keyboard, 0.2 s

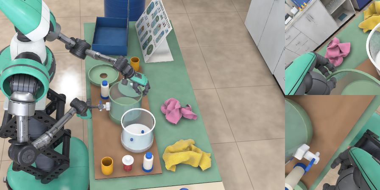R -202 1434 1273, 5 32 95, 6 94 -32, 24, tips 15 20 124, 15 74 126, 6 43 74, -10 40 66, -21 39 60. L 60 1365 1306, 0 100 1, -100 0 -6, 5, tips 13 -46 120, 23 -66 126, 0 -66 126, -10 -43 56, -22 -42 51. Base. Camera 1536, 4 72 69, 100 -5 0

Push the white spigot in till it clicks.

R> d18 r6 s32 k7 q3 l2 x1 L> r14 w1 e1 z23 thumb 1 10 3 index 0 -1 0 middle 3 -4 0 ring 0 1 4 little 0 1 3
